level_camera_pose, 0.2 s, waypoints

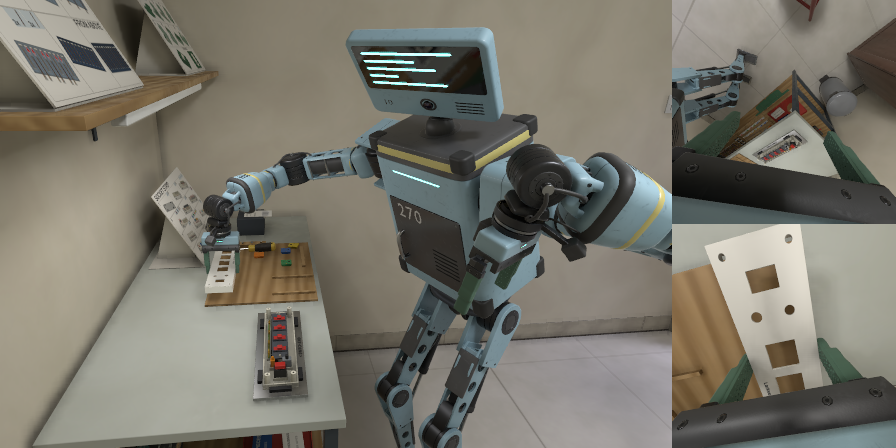R -352 652 1310, -1 100 0, -99 -1 -13, 79. L 241 352 639, -17 97 19, -74 0 -67, 110. Base. Camera 715, 1 35 94, 100 -2 0
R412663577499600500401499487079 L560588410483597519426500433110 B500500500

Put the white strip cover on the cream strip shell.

R420651565500600500401500487070 L560588410484597518427501432110
